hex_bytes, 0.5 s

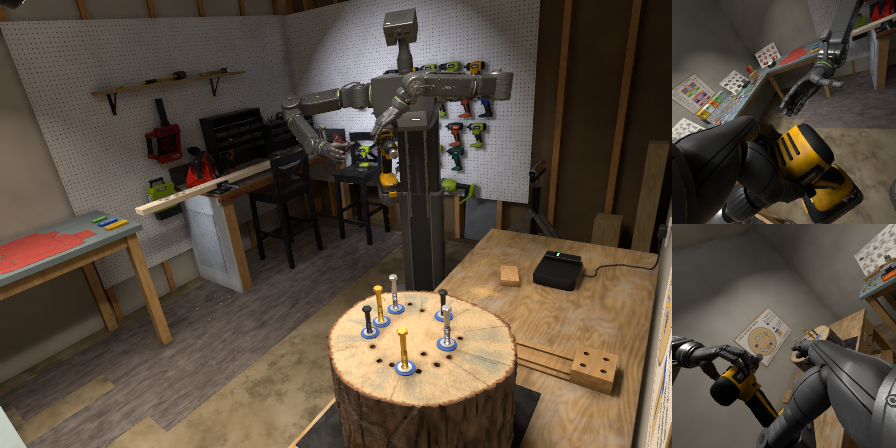R 10 327 1501, 95 1 -31, -31 5 -95, 81, tips 14 -26 95, 20 110 92, 4 111 99, -12 107 95, -29 96 80. L 138 291 1413, 0 98 19, 100 -1 7, 47, tips 12 -10 105, 18 -70 106, 3 -70 106, -10 -70 102, -23 -83 88. Base. Camera 1566, -5 38 92, 99 12 0

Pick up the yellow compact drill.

79183B9F58EA8008030008008008008008008008008008008008008008008008007F47AB7AA80C8007E698A800800800800800800800800800800800800800800800800800800
